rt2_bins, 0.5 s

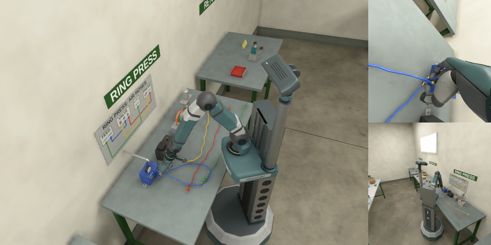R 506 -29 80, -7 -37 -93, 86 45 -24, 11, tips 17 29 106, 18 65 108, 6 43 74. Base. Camera 477 1004 1473, -8 -71 -70, -98 17 -7

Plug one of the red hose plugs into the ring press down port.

0 110 119 122 175 115 36 227 128 128 128 128 128 128 128 128 128 128 128 128
